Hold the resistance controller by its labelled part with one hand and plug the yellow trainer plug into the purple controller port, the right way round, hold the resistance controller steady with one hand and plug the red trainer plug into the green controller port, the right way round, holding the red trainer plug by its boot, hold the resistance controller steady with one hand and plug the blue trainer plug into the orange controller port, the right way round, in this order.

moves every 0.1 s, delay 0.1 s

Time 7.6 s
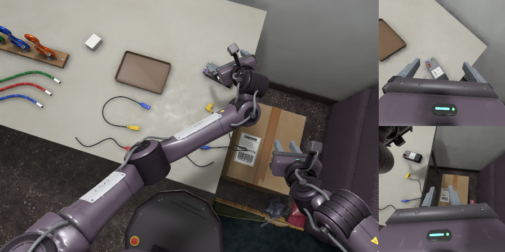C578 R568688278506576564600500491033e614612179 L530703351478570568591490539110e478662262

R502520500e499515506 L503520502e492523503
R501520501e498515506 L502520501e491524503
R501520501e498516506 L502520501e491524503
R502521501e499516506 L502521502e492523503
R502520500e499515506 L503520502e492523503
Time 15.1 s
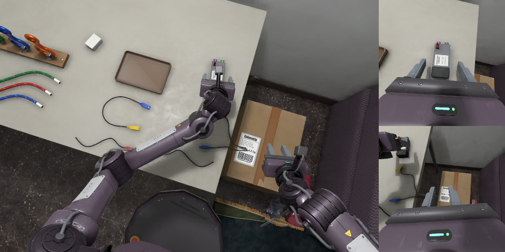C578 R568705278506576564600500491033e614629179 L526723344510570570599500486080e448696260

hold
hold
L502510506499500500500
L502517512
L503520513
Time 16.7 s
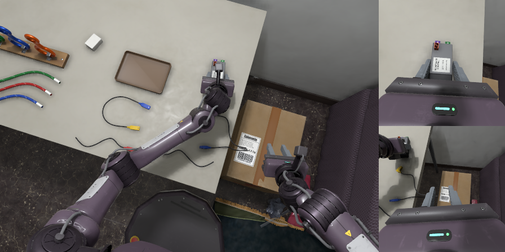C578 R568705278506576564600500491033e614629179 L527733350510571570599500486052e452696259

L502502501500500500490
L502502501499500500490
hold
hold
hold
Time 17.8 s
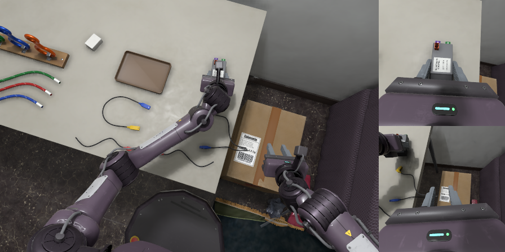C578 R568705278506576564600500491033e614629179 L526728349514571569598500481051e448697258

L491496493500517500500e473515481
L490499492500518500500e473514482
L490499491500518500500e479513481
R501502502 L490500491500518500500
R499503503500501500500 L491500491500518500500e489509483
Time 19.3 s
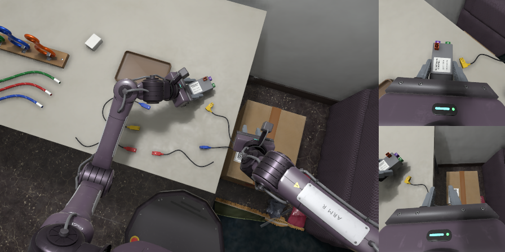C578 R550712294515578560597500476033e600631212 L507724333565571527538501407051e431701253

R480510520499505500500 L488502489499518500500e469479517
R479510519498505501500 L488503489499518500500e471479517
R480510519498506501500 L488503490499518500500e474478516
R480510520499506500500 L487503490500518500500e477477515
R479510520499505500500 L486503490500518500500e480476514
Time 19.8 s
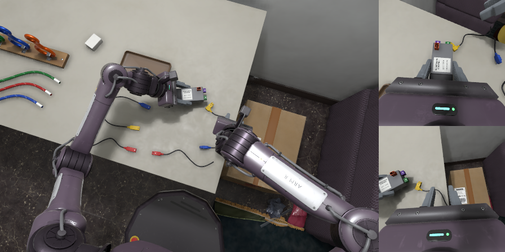C578 R536717306521580556593500464033e581636230 L499725326570571500500500400051e416687265

R479510519499505501500 L487504490500518500500e485477514
R479510519499505501500 L488505490500517500500e487476513
R480510519499505500500 L489507491500515500500e488477512
R481512517500505500500 L492512495500510500500e490483508
R485513515500504501500 L496516498499504500500e493491503
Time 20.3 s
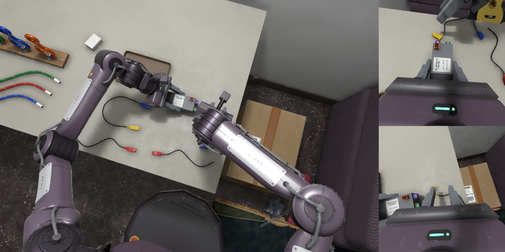C578 R524722317526582552589500455033e562641238 L492728320567571479469501405051e411676273

R492513509 L500514499e494496500
R498511504 L502510500e494497499
R501508501500500500500 Le494497499
R502503501 L501503500
hold
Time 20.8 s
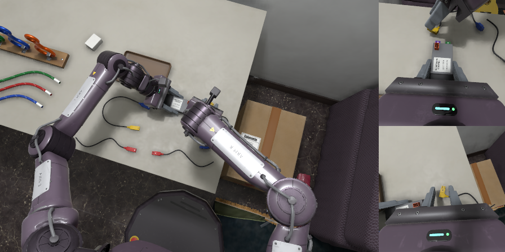C578 R520727320527582551588500453033e556644240 L491733320567571477468500405051e411675273

hold
L501503501
hold
hold
L501503500
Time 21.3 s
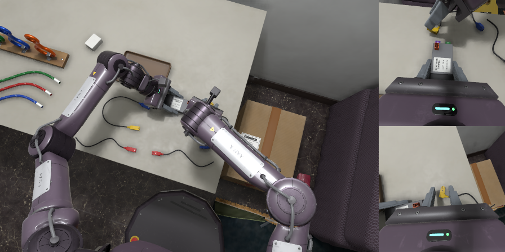C578 R520727320527582551588500453033e557644240 L491733320567571477468500405051e412674274

hold
hold
hold
hold
R500500500
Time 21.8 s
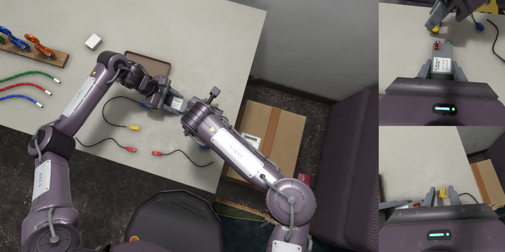C578 R520727320527582551588500452033e556644239 L491733320567571477467500405051e411674274

hold
hold
R501502501
hold
R502505501
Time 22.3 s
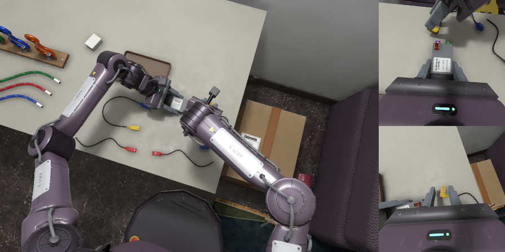C578 R519726320527582551588500453033e556644240 L491733320567571477468500405051e411674274

R503510501
R504514502501500499500
R504515503
R503513503
R503509503
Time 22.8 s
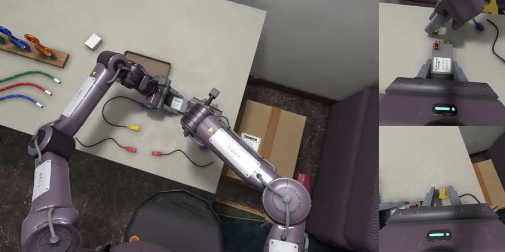C578 R520731321528581551588499453033e555646240 L491733320567571477468500405051e411674274

R502506502
hold
hold
R502501500500500500467
hold
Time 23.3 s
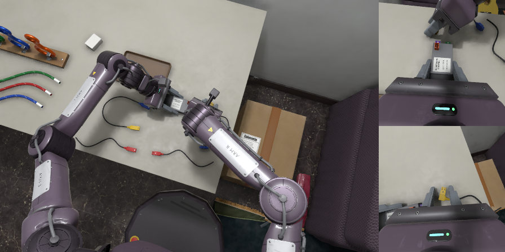C578 R520733322528581551588500453033e554648240 L491733320567571477468500405051e411674274

hold
hold
hold
hold
hold
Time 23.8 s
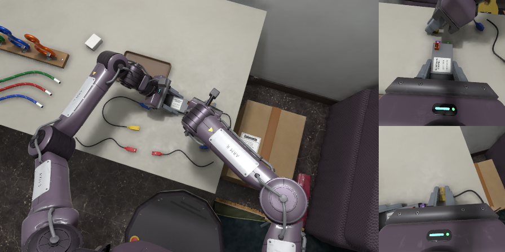C578 R521733322528581551588500453013e554648240 L491733320567571477468500405051e411674274

hold
hold
hold
R502496500
R503489500
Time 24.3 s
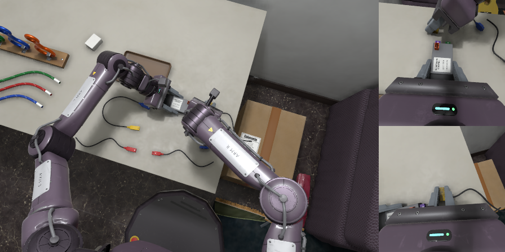C578 R521733322528581551588499453013e555647240 L491733320567571477468500405051e411674274

R504481499500499500500
R504478499500496500500
R502484499500491501500
R500492500500486501500
R500498499499483500500
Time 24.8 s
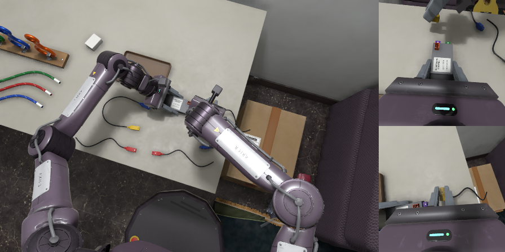C578 R521724321524581554591500459013e561642239 L491733320567571477468500405051e411674274

R499501498499481500500
R499503498500481500500
R499505498500482500500
R499506499500482501500
R498505499500481501500
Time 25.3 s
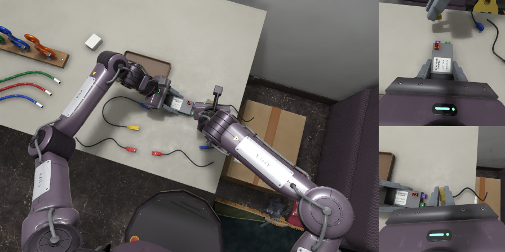C578 R520724320503581558600499496013e574637234 L491733320567571477468500405051e411674274

R499505499500481500500
R498505499499481500500
R499506499499482501500
R499506499500482501500
R499506498500482500500e498496501
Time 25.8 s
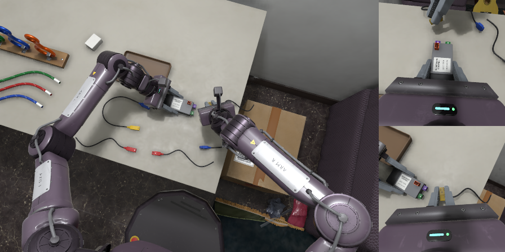C578 R518726319482582555595500532013e579636231 L491733320567571477468500405051e411674274

R498505498500482500500e495495503
R499505498500481500500
R500505498499481501500
R500505499499482501500
R499506498500482500500
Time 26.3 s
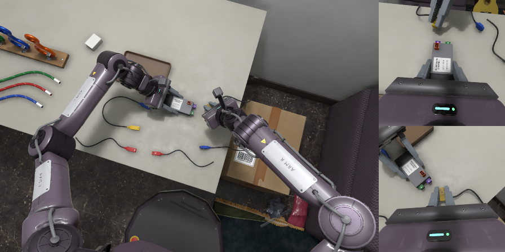C578 R517727318465582546580500561013e580635230 L491733320567571477468500405051e411675274

R498505498500482500500
R499505498499482500500
R500506497499481500500
R500506497500482501500
R498505498500483501500
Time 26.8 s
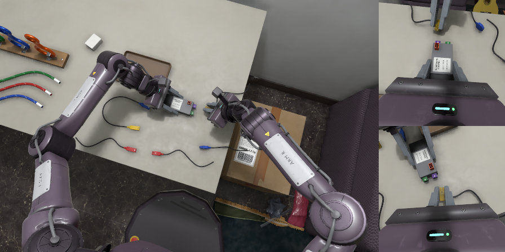C578 R516730317452582530553500585013e576636232 L491733320567571477468500405051e411675274

R498504499500485500500
R492503502500489500500
R488503504500494500500
R489503504
R493502503
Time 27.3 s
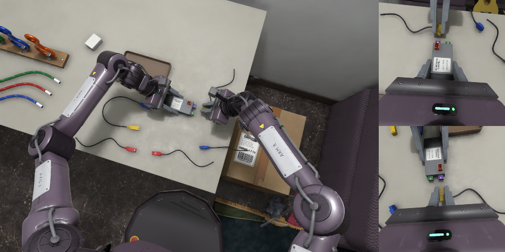C578 R512731317445582518531500595013e569638236 L491733320567571477468500405051e411675274

R497501502
hold
hold
hold
hold
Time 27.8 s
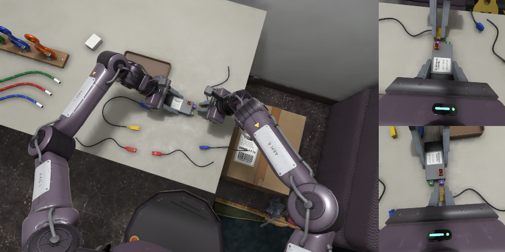C578 R510731317445582518531500595013e568639236 L491733320567571477468500405051e411675274

hold
hold
R498502502500500501500
R495502503501500502500
R493501502501499502500 L503503500500501500500
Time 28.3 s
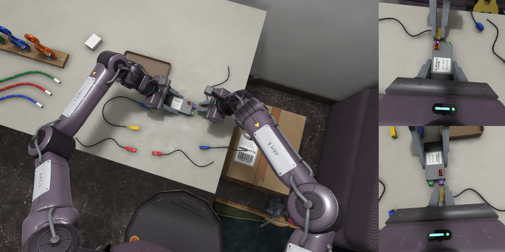C578 R509731318445582518532500595013e567639237 L491733320567571477468500405051e411675274

R494501502 L504503499
R494501502500499502500 L506503498e493496499
R492500502 L507503498500501499500e493495500
hold
L507503497
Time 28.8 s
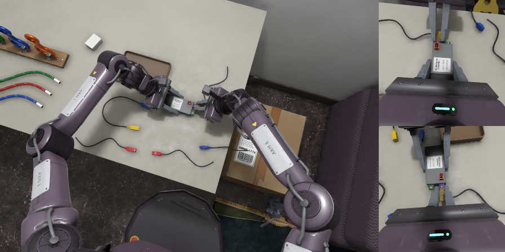C578 R507731318444581518531500595013e566640237 L491733320567571477468500405051e411673274

hold
hold
hold
R495501501 L506503498
R497501501500500502500 L504503498500501500500e494496499
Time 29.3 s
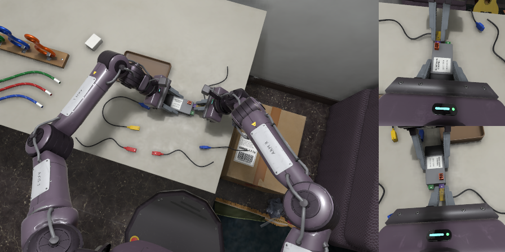C578 R507731318444581518531500595013e566640237 L491733320567571477468500405051e410673274

R499501500500500501500 L502503499e492495499
R500501500500500500510 L501503499e493496499
R501501500500500500509 Le493497498
hold
L502503500500500500500
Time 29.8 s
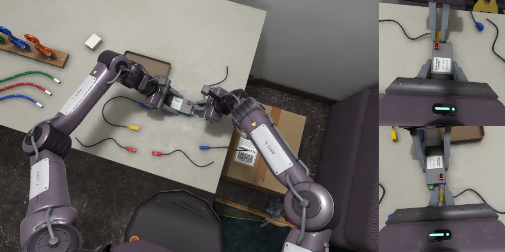C578 R507731318444581519531499595023e566640237 L491733320566571477467500406051e409671275

R502501501
R503497500
R506493499
R514495496498500497500
R522501494497501493478
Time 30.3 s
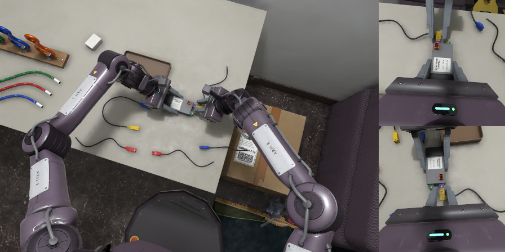C578 R509729318444581518531500595022e568637236 L491733320566571477467500406051e410671275

R522505494497501492500
R518508495497500492500
R510512498e491504504
R503513500e493511503
R499509501 L503503500
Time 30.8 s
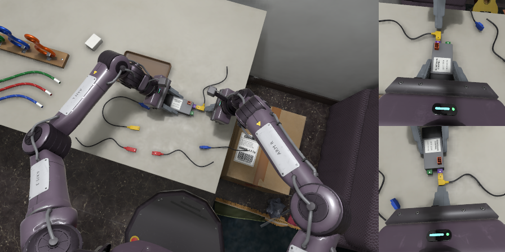C578 R517731315455588515531500595000e568635236 L491733320566571477467500406051e410671275

R496503502 L505503499
R494501501500499501500 L506503498500500499500e492497499
R491501502 L508503497500501499500e493496500
R487500503501499502500 L510503496500502498500e496498500
R484500503 L512503495e497499499
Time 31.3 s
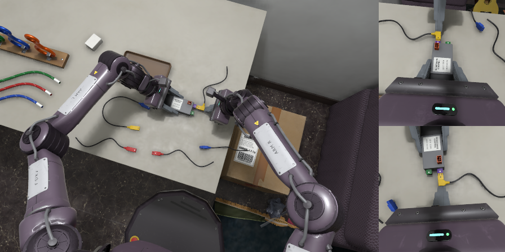C578 R516733316455588515532500595000e566637237 L491733320567571477467500405051e409669275

R483499502501498503500 L513503495e498498500
R482500502 L515503494e499499501
R484500502501498504500 L515503494500503497500
hold
hold
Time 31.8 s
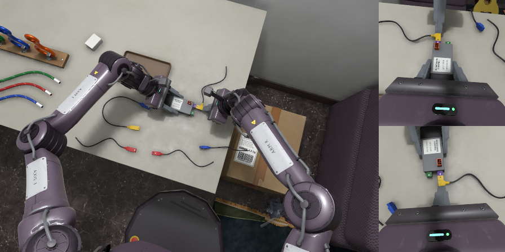C578 R515733316455588515532500595000e566637237 L491733320567571477468500405051e408668276

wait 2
R489501502501499503500 L511503496500502498500
R494502501500499502500 L507503497500502499500
R497503501500499501500 L504503498500501500500e493495499
R500502500500500501500 L501503499e491493499
R503497498 L501503500
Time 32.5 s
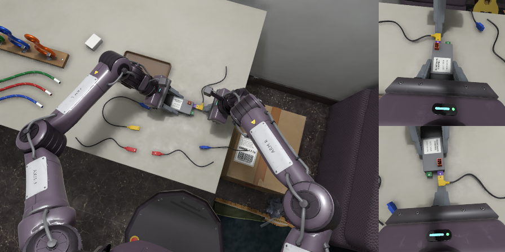C578 R515733316456589515531500595000e565637237 L491733320567571477467500405051e408667276

R503491495501500502533
R496486487501498503500
R485482478501496505500
R474482470501495507500
R467485466501495507500
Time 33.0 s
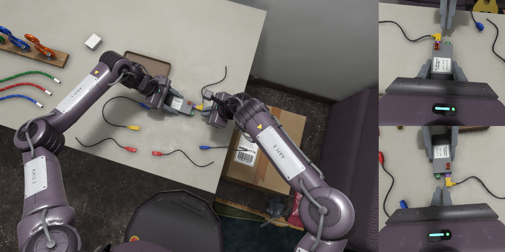C578 R510725308450585515528500596019e575631233 L491733320566571477467500406051e407666277

R463489464501495508500 L501503500
R462493463501495508500
R463497463501494508500
R463500463501494508500
R465504465501495508500
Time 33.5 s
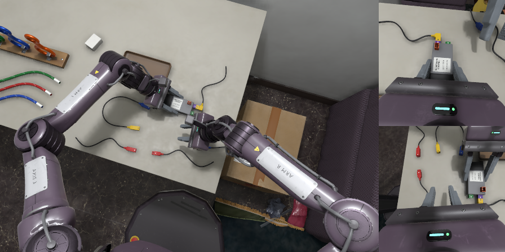C578 R489720287437577511518501598033e581632229 L491733320566571477467500406051e408666277

R468509469501495507500
R478513478501496505500
R489515488500498503500
R496511495
hold
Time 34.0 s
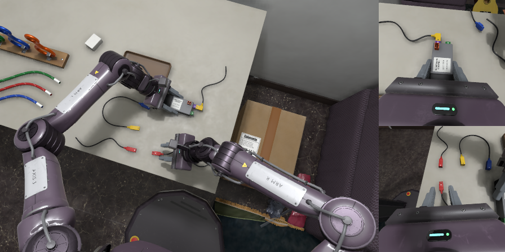C578 R476726275430571508511500599033e580639230 L491733320566571477467500406051e407666277

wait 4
R502501501
hold
R502501501
hold
hold
hold
R499508501501500500500
R496515501
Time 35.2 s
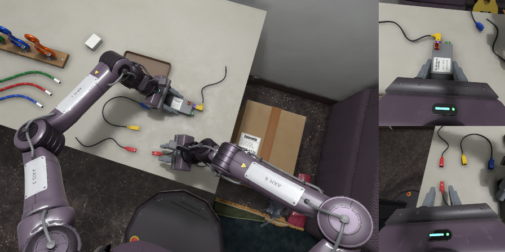C578 R476726275430571508511500599033e580639230 L491733320566571477467500406051e408666277

R494517501501500499500
R495515502
R497511500
R499507500
R500504501
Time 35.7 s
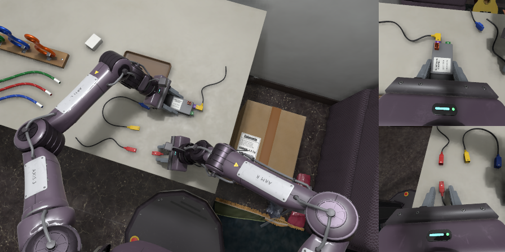C578 R473733275430571509511499599033e577643232 L491733320566571477467500406051e408666277

hold
hold
R501501500500500500467
hold
hold
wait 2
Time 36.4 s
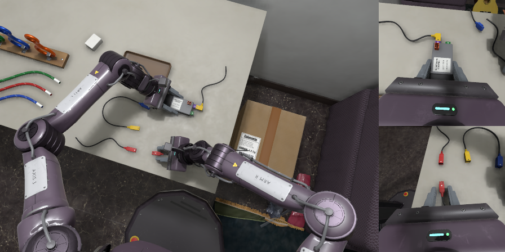C578 R473733275431571509511499599020e576643232 L491733320566571477467500406051e408666277

hold
hold
hold
R502494501
R503484501500501499500e494484505
R508471501499501495500
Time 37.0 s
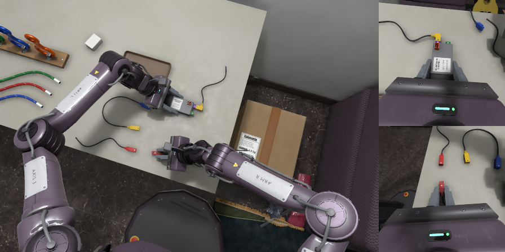C578 R473731275431572509512499599013e577643232 L491733320566571477467500406051e408666277

R513461501498501490500
R517455502498502487500
R518456501497503485500
R516463501497503486500
R513472501498502490500
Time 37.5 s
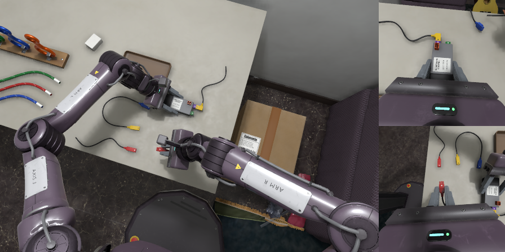C578 R480706276450586509516499599013e576617229 L491733320567571477467500406051e408666277

R508485501499501495500
hold
hold
hold
hold
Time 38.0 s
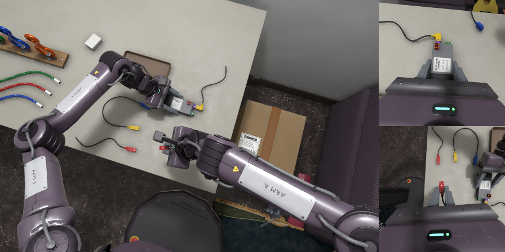C578 R482702276454588509517499599013e575613229 L491733320566571477467500406051e408666277

hold
hold
hold
hold
hold
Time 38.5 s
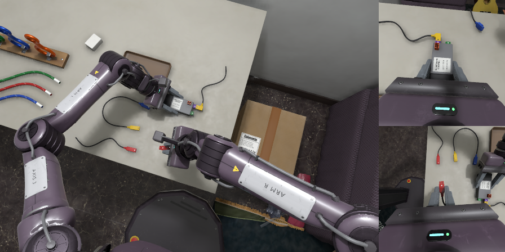C578 R482702276454588509517499599013e575613229 L491733320566571477467500406051e408666277

hold
hold
hold
hold
hold
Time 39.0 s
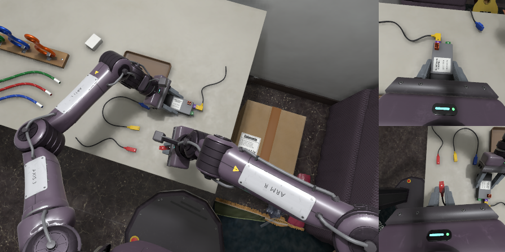C578 R482702276454588509517499599013e575613229 L491733320566571477467500406051e408666277

R508502507
R516503514
R525503523
R532504531
R536505534
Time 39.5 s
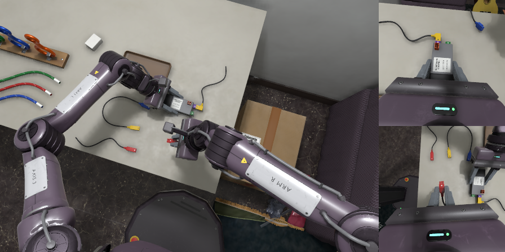C578 R492703285454588509517499599013e577614228 L491733320566571477467500406051e408666277

R536505534
R536506534
R534509532501501501500
R529519525502503505500
R523529517502505509500
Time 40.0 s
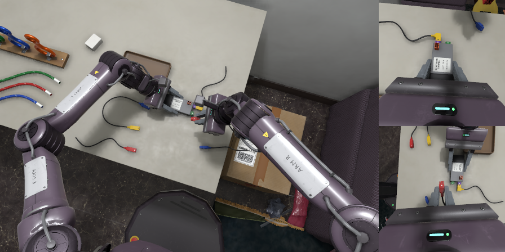C578 R508706301453587510518498598013e577617229 L491733320566571477467500406051e407666277

R517536512503506512500
R513539509503507512500
R509539507503507512500
R504535507503506511500
R497525507502504507500
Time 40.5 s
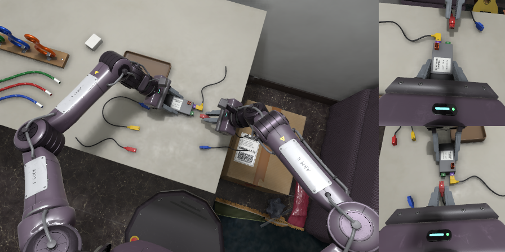C578 R516726307437575520529499596013e584637227 L491733320566571477467500406051e407666276

R490513507501502504500
R489506505
R493503503
R497502502
hold
